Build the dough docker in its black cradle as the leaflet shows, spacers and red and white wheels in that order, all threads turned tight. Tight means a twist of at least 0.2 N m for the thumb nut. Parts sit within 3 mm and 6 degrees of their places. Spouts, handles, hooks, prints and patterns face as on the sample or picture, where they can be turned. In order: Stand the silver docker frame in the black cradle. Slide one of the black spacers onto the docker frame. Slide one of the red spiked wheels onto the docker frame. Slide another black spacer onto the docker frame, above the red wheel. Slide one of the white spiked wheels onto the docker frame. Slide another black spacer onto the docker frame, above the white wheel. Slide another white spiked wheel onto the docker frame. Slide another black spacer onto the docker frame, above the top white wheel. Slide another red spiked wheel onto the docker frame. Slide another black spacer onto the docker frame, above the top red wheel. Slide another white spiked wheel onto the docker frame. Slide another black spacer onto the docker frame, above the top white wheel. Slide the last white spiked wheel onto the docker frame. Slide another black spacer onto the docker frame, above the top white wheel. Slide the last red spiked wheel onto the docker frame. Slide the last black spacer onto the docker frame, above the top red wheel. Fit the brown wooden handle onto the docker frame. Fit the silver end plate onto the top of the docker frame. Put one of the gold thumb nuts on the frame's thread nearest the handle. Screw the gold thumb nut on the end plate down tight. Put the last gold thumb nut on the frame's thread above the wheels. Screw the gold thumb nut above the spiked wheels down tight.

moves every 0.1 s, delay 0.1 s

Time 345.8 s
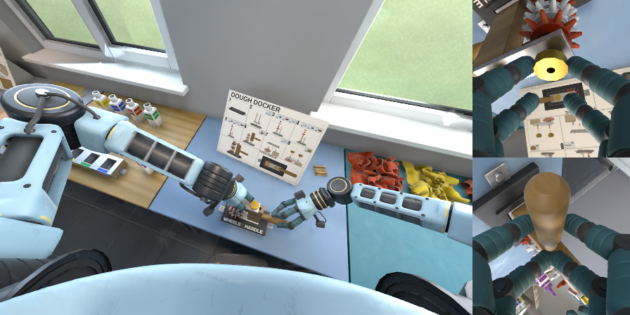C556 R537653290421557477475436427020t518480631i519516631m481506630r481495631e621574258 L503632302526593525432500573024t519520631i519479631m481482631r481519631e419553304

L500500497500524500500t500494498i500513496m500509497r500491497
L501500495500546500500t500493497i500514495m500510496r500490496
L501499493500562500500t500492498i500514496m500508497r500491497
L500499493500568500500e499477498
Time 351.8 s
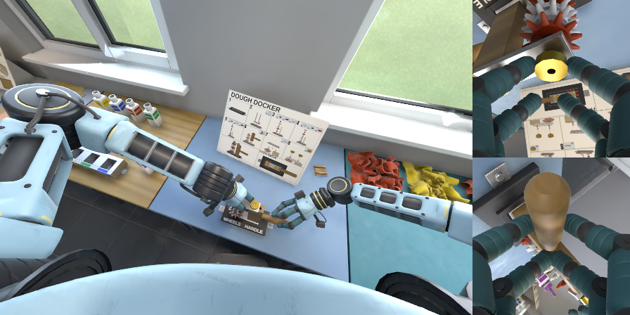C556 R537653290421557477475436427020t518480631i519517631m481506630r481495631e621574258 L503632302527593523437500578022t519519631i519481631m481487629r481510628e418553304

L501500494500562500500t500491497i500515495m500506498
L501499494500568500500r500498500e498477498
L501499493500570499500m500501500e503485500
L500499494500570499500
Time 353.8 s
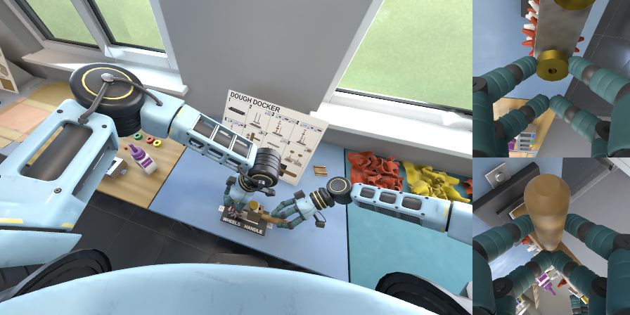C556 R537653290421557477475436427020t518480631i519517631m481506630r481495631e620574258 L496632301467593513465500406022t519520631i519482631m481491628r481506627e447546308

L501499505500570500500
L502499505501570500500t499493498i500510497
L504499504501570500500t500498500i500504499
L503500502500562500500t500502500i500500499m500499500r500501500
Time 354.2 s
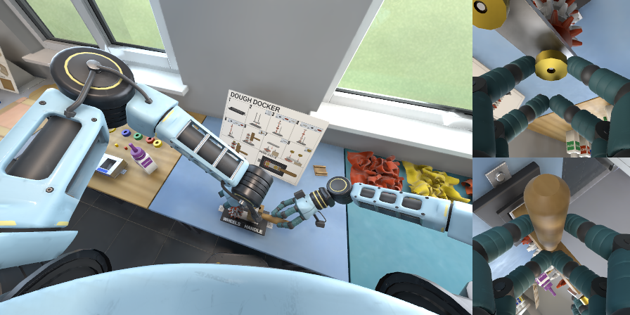C556 R537653290421557477475436427020t518480631i519516631m481506630r481495631e620574258 L498632303487593534407500464023t519519630i519480632m481491628r481506627e445540307

L500500500500523500500t500504500i500498499m500497500r500503500
L496500498500478500500t500506500i500496499m500494500r500506500
L494500497500446500500t500507500i500495499m500488502r500515502
L494500495500434500500t500503500i500495500m500488502r500515503
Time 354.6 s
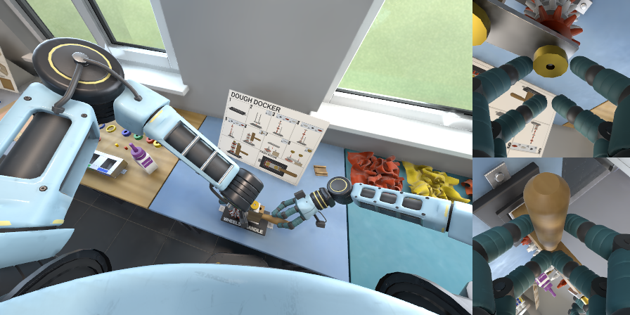C556 R537653290421557477475436427020t518480631i519516631m481506630r481495631e621574258 L498632303486593533408500461033t519525631i519476631m481486628r481512628e445540307

L494499494500431499500i500498500m500490502r500512503e512516501
L495497493500430499500m500493502r500508502
L496495492500430500500
L497495492500431500500
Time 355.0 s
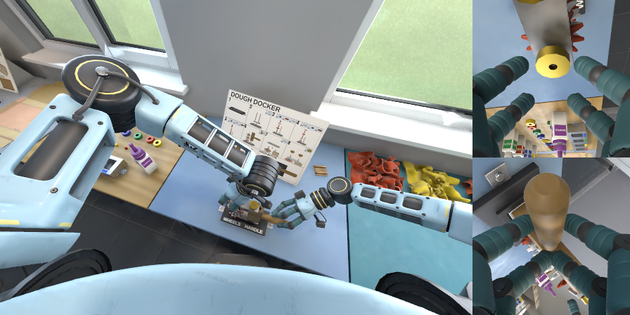C556 R537653290421557477475436427020t518480631i519516631m481506630r481495631e621574258 L496631301466593511468500405036t519526631i519474631m481475631r481524631e447545308

L499496492500431500500
L500498492500431500500
L501498492500430500500
L502499493501430500500
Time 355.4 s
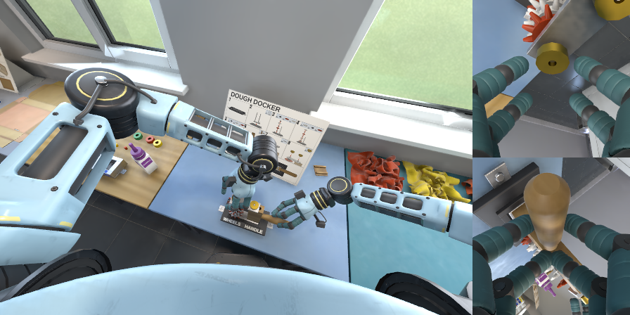C556 R537653289421557477475436427020t518480631i519516631m481506630r481495631e621574258 L496630298469593482550500413036t519526631i519474631m481475631r481525631e442550308

L504499494500430500500e471504499
L505500496500431500500
L506500497500431500500
L506500498500430500500
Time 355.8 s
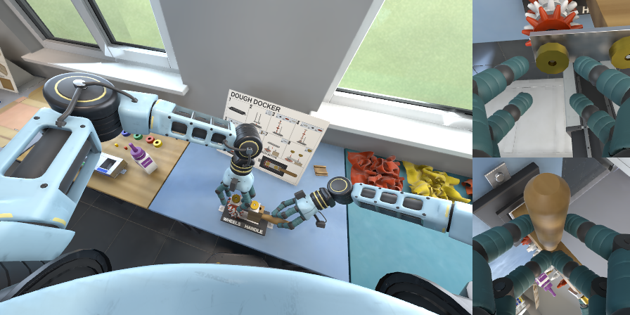C556 R537653289421557477475436427020t518480631i519516631m481506630r481495631e621574258 L499630296493594465598500480036t519526631i519474631m481475631r481525631e432551307

L506500500500430500500
Ri499486495 L505499501500430499500e466492491
L505499502500430499500e471486491
L505499504500430499500e478483492
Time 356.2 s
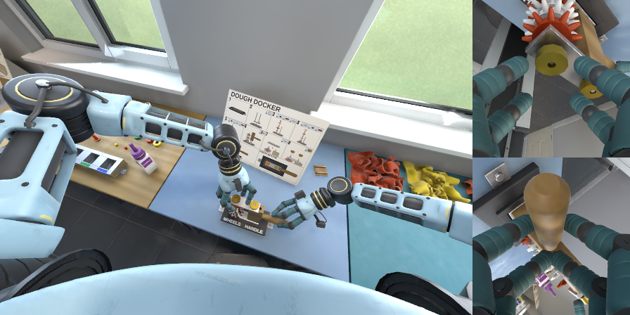C556 R537653289421557477475436427020t518480631i519516631m481506630r481495631e621574257 L502630297521594473579500561036t519526631i519474631m481475631r481525631e420548304

L504499505499431499500e484485493
L502500505499431499500
L501501505499430499500
L500502505500430499500t499495500i500505500m500505500r500496500
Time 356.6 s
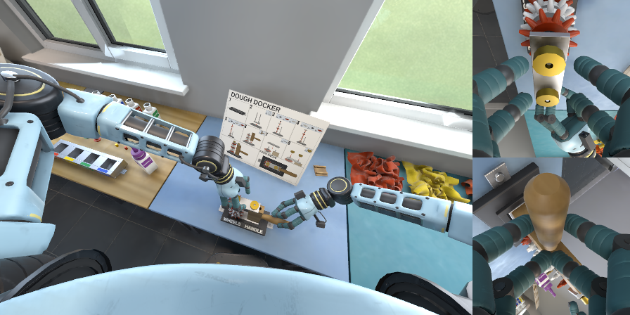C556 R537653290421557477475436427020t518480631i519516631m481506630r481495631e621574258 L503630299535594498508500600036t519526631i519474631m481475631r481525631e416544303

L499503505500430499500t499491500i500509500
L498503506501433499500t500496500i500504500m500505500r500496500
L498502504501452499500t500496500i500504500m500505500r500496500
Lt500501500i500499500m500504500r500496500
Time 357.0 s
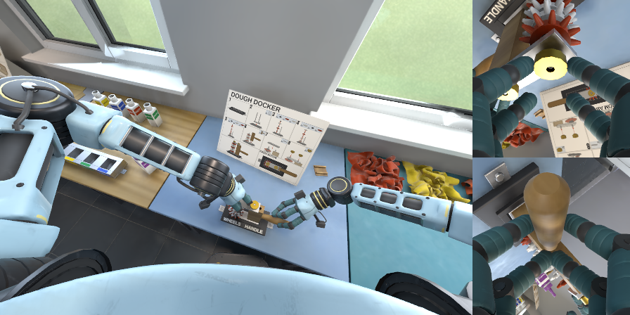C556 R537653290421557477475436427020t518480631i519516631m481506630r481495631e621574258 L503632302527593523436500577025t519520631i519478631m481480631r481521631e418552304

Li500501500m500501500r500499500
Lt500497499i500506498m500505498r500496498
Lt500493498i500512497m500509497r500492497
L500500499500504500500t500497499i500506498m500504498r500497499
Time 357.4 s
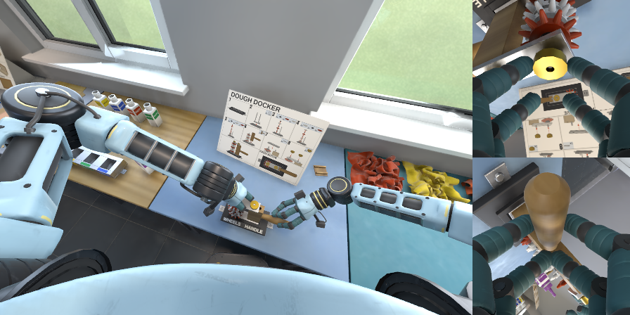C556 R537653290421557477475436427020t518480631i519516631m481506630r481495631e621574258 L503632302526593525431499572024t519519630i519479631m481485630r481516629e419553304

L500500497500524500500m500501500
L501500495500546500500
L501500493500562500500e489478495
L500500492500569500500t500497500i500507499m500501500r500499500e499476498
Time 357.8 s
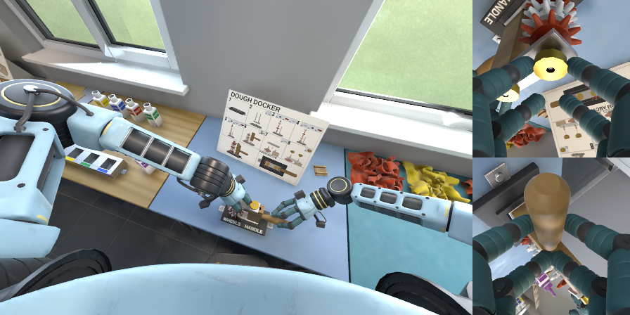C556 R537653290421557477475436427020t518480631i519516631m481506630r481495631e621574258 L503632301533594512469499595024t518519630i519479630m481486630r481515629e416549303

L499499492500571500500t500496499i500508498m500502499r500498499e502486500
L498499493500571499500t500494499i500509498m500504499r500496499e505499502
L496500493499571499500t500493498i500510497m500504498r500495499e509510504
L495499493499571499500t500492498i500511497m500505498r500495499e518512507
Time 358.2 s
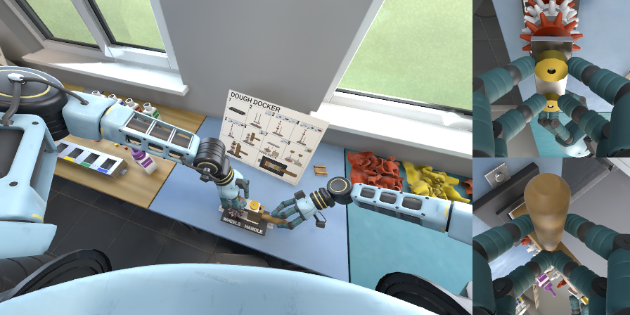C556 R537653290421557477475436427020t518480631i519516631m481506630r481495631e621574258 L503632298530594483551499586023t518519631i519480631m481489629r481512628e418546304

Re499501500 L494499493499571500500r500496498e524513508
L493499494499571500500t500492497r500498499e531512509
L492500496499571500500e532511508
L492499498499571500500e536506507
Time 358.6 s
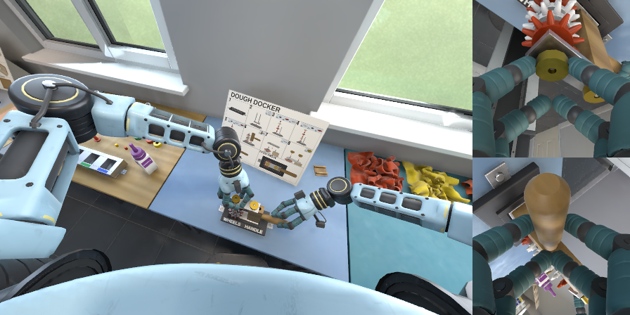C556 R537653289421557477475436427020t518480631i519517631m481506630r481495631e621574257 L500632296506594465598500517022t518519631i519481631m481493627r481509627e427551306

L492499499500571500500e537503506
L492499501500571500500e536499504
L493499502500571500500e533497502
L493500504500571500500e531493500
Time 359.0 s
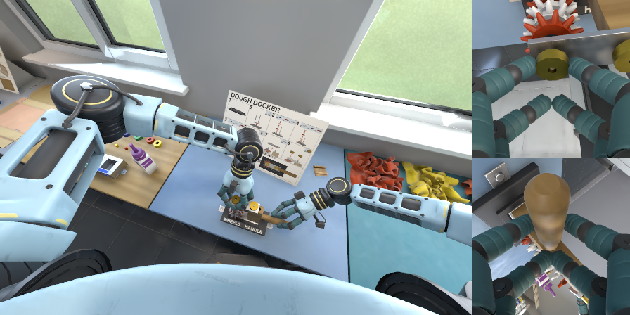C556 R537654289421557477475436427020t518480631i519517631m481506630r481495631e620575258 L497633296477593472577500436022t518520630i519481631m481493627r481509627e439552308

L495500505500570500500
L496499506500570501500
L497499506500570501500
L498499506500571500500
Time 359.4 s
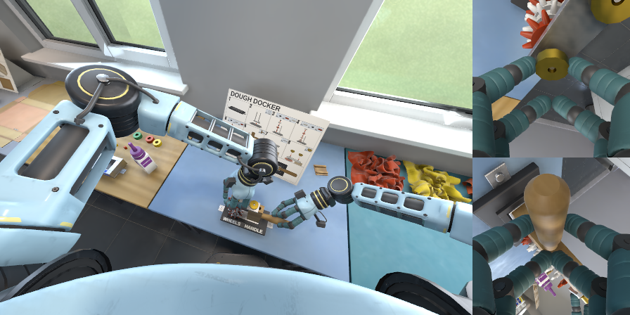C556 R537652290421557477475436427020t518480631i519517631m481506630r481495631e621574257 L496631299464593499502500400022t519519630i519481631m481493627r481509627e447547308

Ri499486495 L500499506500571500500
Ri499486495 L501499505500571500500
Ri499486495 L503500504500570500500e496480498
Ri499486495 L504500504500570500500t500494498i500508497
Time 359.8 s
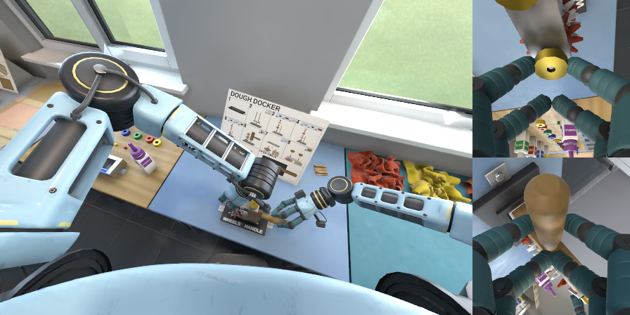C556 R537652290421557477475436427020t518480631i519516631m481506630r481495631e620574257 L497631302476593527426500433022t519519630i519480631m481493627r481509627e447542307

Ri499486495 L505499502500570500500t500498500i500503499
Ri499486495 L504499500500563500500t500502500i500499500m500499500r500501500
Ri499486495 L501499499500523500500t500504500i500498500m500497500r500503500
Ri499486495 L497500499500478499500t500506500i500496500m500494501r500506501
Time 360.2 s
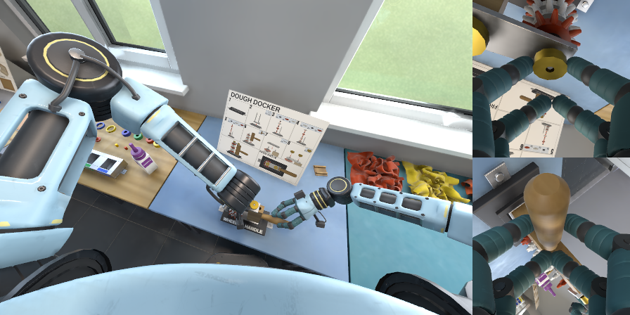C556 R537653290421557477475436427020t518480631i519516631m481506630r481495631e621574258 L499632303498593536400500495027t519521630i519477631m481492627r481510627e443536307

Ri499486495 L494500497500446499500t500506501i500496500m500487503r500512503
Ri499486495 L494500496500433499500t500503501m500486503r500512503
Ri499486495 L494499494500430500500i500499500m500488502r500510502
Ri499486495 L494498493500429500500m500493501r500507501
